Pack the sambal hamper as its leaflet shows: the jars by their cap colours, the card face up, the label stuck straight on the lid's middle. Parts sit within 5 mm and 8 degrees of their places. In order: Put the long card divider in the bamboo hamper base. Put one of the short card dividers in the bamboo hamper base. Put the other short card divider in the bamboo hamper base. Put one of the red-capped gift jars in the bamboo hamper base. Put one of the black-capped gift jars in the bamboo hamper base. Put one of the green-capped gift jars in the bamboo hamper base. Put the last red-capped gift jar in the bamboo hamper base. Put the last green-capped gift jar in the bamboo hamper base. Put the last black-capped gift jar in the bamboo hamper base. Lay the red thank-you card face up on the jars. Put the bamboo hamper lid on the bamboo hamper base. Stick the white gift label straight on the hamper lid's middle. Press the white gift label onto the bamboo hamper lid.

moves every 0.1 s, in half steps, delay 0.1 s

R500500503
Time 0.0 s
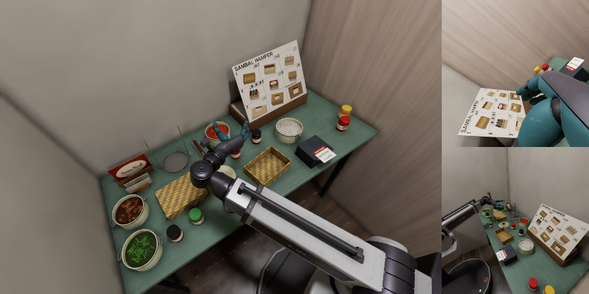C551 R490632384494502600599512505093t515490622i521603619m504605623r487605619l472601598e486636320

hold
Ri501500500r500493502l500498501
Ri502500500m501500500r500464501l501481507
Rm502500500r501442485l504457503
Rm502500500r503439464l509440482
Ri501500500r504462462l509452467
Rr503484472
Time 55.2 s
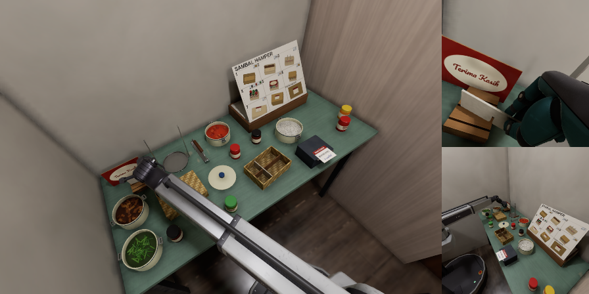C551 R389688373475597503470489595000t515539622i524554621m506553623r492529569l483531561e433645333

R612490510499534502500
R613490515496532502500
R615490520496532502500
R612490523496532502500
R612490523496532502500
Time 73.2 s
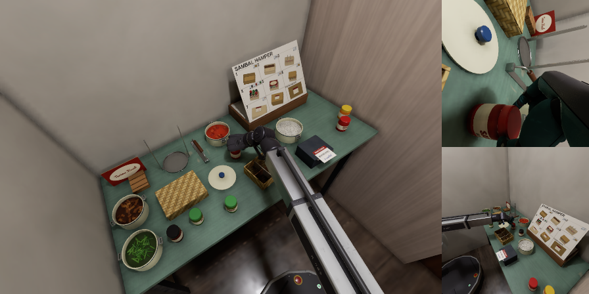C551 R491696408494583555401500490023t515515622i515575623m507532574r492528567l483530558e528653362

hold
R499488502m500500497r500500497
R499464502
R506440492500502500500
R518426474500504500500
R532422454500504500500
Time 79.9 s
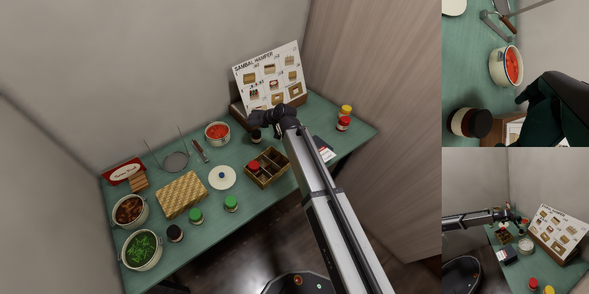C551 R519680428513584553403500523040t515507622i515588622m506536587r492532578l482532570e545638372

R500516510
R499506502502502501500
hold
hold
R497520500
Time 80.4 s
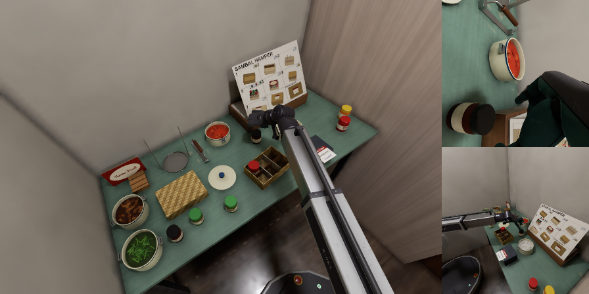C551 R520683430514584553403500526040t515507622i515588622m506536587r492532578l482532570e544641375

R497542500
R498550499503500500500
R498546499
R498538499
R499530502
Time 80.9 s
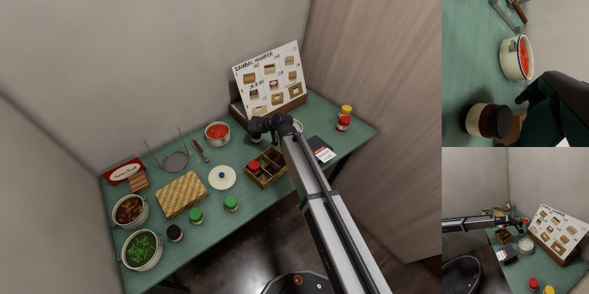C551 R520694430514583554403500526040t515507622i515588622m506536587r492532578l482532570e544651374

R500518500
hold
hold
R499500502t500502500i500499500
Rt500506500i500495501
Rt500509500i500492501
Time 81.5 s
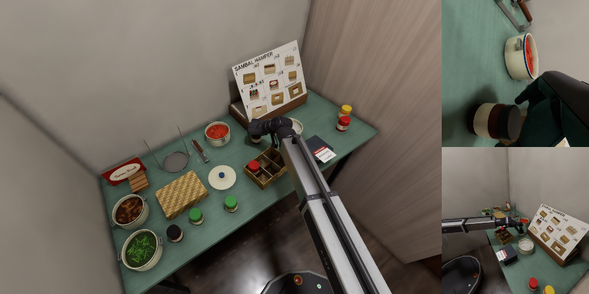C551 R520696430514583554403500526037t515509622i515586623m506536587r492532578l482532570e544653374

Rt500510499i500492500
Rt500507500i500494500
Rt500502500i500498500
Rt500494500
Rt500499499i500494500m501500498r500499498l501500499
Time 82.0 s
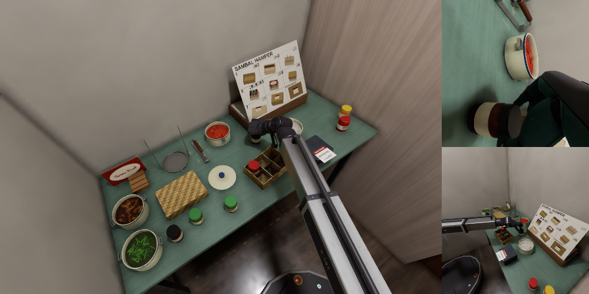C551 R520696430514583554403500526027t515516622i516579623m506536587r492532578l482532570e544653374

Rt500505499i500489500m501498496r500499496l502499496
Rt501509499i501487499m500498496
Rt501512498i501484498m500498496r500499496l502499496
Rt501516498i501484498m500498496r500499496l501499496
Rm500498496r500499496l501499496
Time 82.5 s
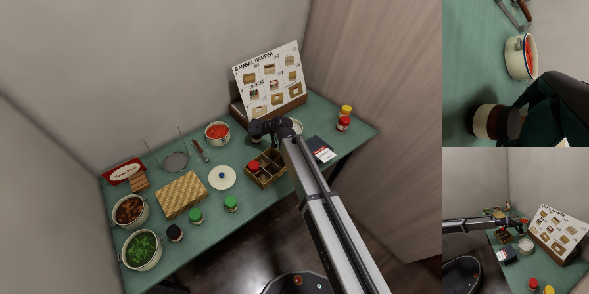C551 R520696430514583554403500526024t515514622i515574623m506534582r492530574l483531565e544653374

Ri501486498m500499496r500499496l501499496
Rt501515497m500499496r500499496l501500497
Rt501514497m500499496r500499496
Rt501515497m500499496r500499496l500501498
R497496500m500499496r500499496
R498476499i502485498m500500497r500499496l500501498
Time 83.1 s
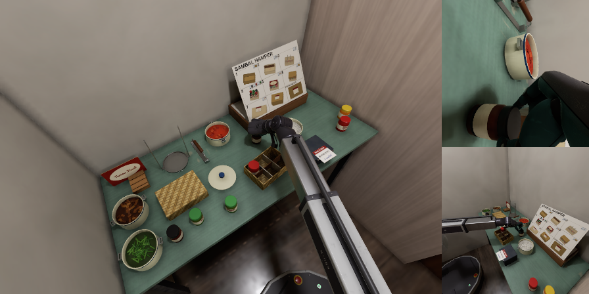C551 R520696430514583554403500526023t515515622i515574623m507531574r492528567l484530559e544653374

R501450496m500500497
R509430479500496500500m500501498r499500497
R518422461500494500500
R529426441500492500500m500501498
R533434429500492500500
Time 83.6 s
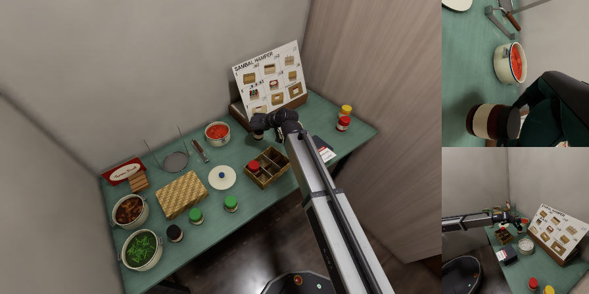C551 R523680423512583555402499522023t515515622i515574623m507532571r492528565l483531557e548639367

R535444421500492500500
R539454419498492499500
R537466422498492499500
R532478431498492499500
R524500447498494499500
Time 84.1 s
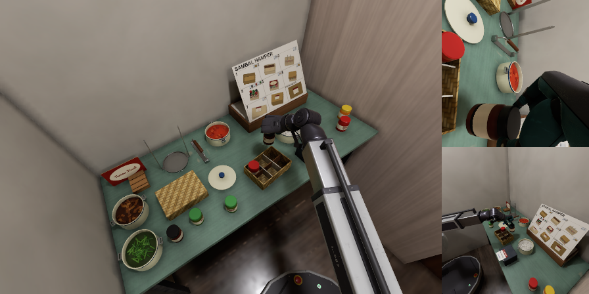C551 R532669402508583556401500515023t515515622i515574623m507533570r492528565l483531557e557630349

R516514464498496499500
R508516481
hold
hold
hold
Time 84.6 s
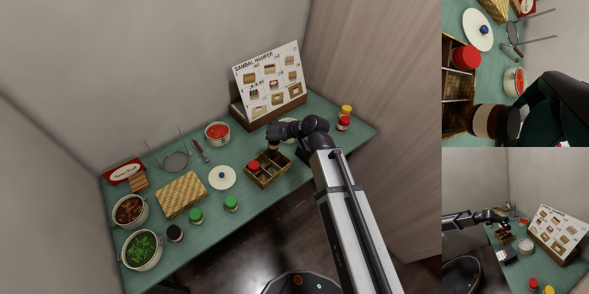C551 R534671397508583555401500513023t515515622i515574623m507533570r492528565l483531557e560632344

R499520502500498500500
R499542502498498499500
R499550502
R497542500
R497534500
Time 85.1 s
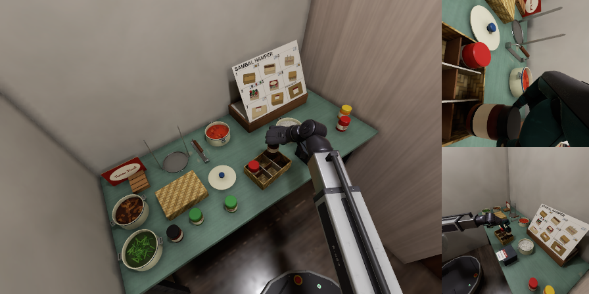C551 R534680398507583555401501513023t515515622i515574623m507533570r492528565l483531557e560639345

R497530500
R499530502
R499532502
R500536500
R498540499
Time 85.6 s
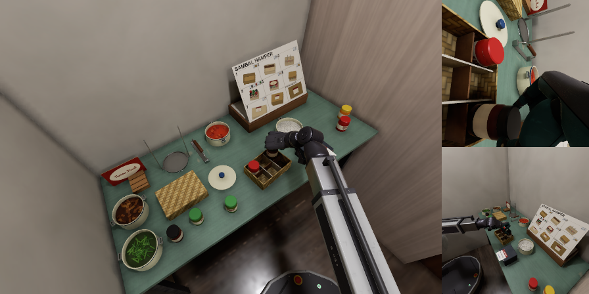C551 R534688398507583555401501512023t515515622i515574623m507533570r492528565l483531557e560646345

R497538500
R497534500
R500520500
R500508500
hold
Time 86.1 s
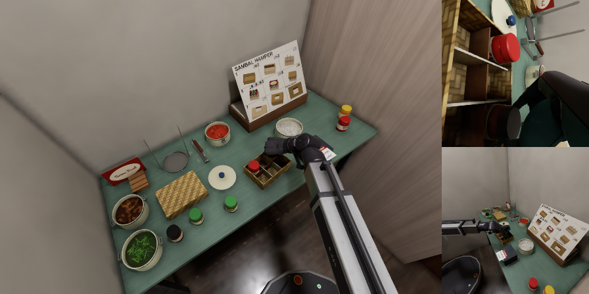C551 R534695398507583555401501513023t515515622i515574623m507533570r492528565l483531557e560652345

hold
Rt500508499i501493499
Rt500501500i500501500r500500499
Rt500499500r500500499
Rt500499500r499500500
Rt500499500i500499500r499500500
Rt500498500i500501500r500500499
Rt500495500i500505500m500500501r500500501l500500501
Rt500494500i500510500m500501508r500502505l500500502
Rt500497500i500507500m500502509r500501506l500500509
